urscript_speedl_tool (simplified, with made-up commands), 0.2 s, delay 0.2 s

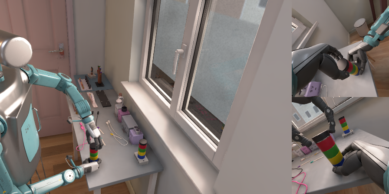R -199 966 943, -4 38 93, 100 0 5, 23, tips 14 20 124, 14 73 125, 6 45 63. L -201 861 946, 0 100 1, -79 -1 61, 51, tips 15 -14 124, 24 -80 125, 6 -80 125. Base. Camera 980, 5 49 87, 99 -11 0

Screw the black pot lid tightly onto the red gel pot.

right: speedl(in_tool([0.000, 0.000, 0.000, 0.00, 0.00, 0.00]), a=5)
right: rq_move(233)
right: set_thumb([0.000, 0.000, 0.000])
right: set_index([0.000, 0.000, 0.000])
right: set_middle([0.000, 0.000, 0.000])
left: speedl(in_tool([0.000, -0.007, 0.000, 0.00, 0.00, 0.17]), a=5)
left: rq_move(149)
left: set_thumb([0.000, -0.015, 0.000])
left: set_index([0.000, 0.015, 0.000])
left: set_middle([0.000, 0.015, 0.000])
set_base([0.000, 0.000, 0.00])
